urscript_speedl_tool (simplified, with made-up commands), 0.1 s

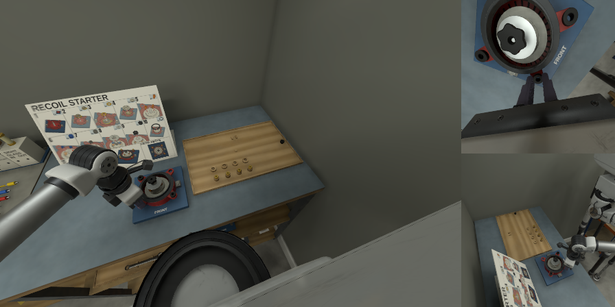R -298 506 220, -1 100 1, 83 2 -56, 18. Base. Camera 574, 0 76 65, 100 0 0

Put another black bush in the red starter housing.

speedl(in_tool([0.000, 0.000, 0.000, 0.00, 0.00, -0.04]), a=5)
rq_move(191)
set_base([0.000, 0.000, 0.00])
